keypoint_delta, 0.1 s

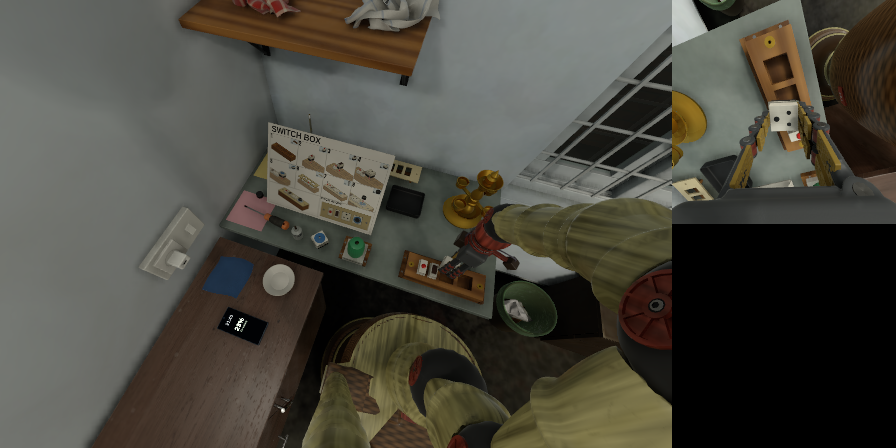R 351 742 239, 0 100 1, -58 1 -82, 42. Base. Camera 852, 0 89 45, 100 0 0

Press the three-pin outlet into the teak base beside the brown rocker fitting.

R507510489485501496514500499 B500500500
